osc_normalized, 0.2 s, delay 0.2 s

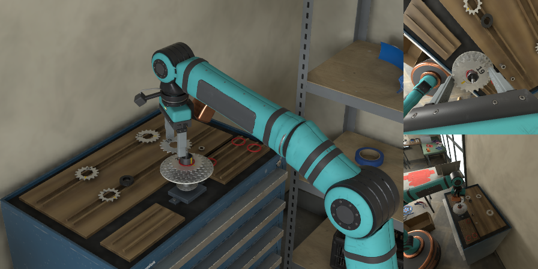R 667 -326 163, 0 1 -100, 60 -80 0, 79. Camera 216 1048 1073, 23 -82 -52, -96 -26 -1

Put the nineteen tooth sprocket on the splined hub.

[-0.004, -0.002, -0.085, 0.013, 0.003, 0.026, -0.25]
